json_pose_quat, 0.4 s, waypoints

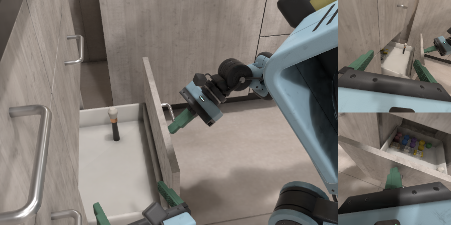R 540 23 217, 43 70 -58, 90 -29 32, 0. L 442 302 310, 87 -43 -22, -46 -88 -11, 110. Camera 192 557 801, 43 -64 -64, -83 -56 0
{"right": {"position": [0.540, 0.023, 0.217], "rotation": [0.139, -0.673, -0.579, -0.439], "gripper": 0.000}, "left": {"position": [0.442, 0.302, 0.310], "rotation": [0.109, 0.750, -0.221, 0.614], "gripper": 0.110}}

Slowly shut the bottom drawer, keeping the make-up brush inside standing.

{"right": {"position": [0.571, 0.054, 0.217], "rotation": [0.135, -0.670, -0.580, -0.444]}}
